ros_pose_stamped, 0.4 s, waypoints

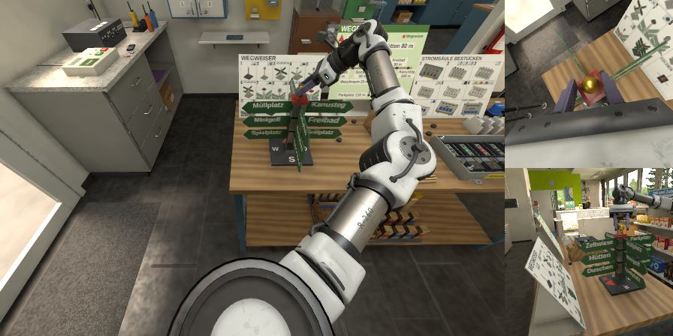R 890 -179 1122, 26 61 -75, 92 -38 1, 44. Base. Camera 247 -2 1463, 65 -1 -76, -2 -100 0
pose: {position: {x: 0.8898, y: -0.1787, z: 1.1219}, orientation: {x: -0.776, y: -0.522, z: -0.299, w: 0.192}}
gripper: {position: 0.0436}
base: {forward: 0.0000, left: 0.0000, turn_left: 0.000}

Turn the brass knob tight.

pose: {position: {x: 0.8883, y: -0.1754, z: 1.1226}, orientation: {x: -0.687, y: -0.688, z: -0.170, w: 0.164}}
base: {forward: -0.0001, left: 0.0000, turn_left: 0.000}
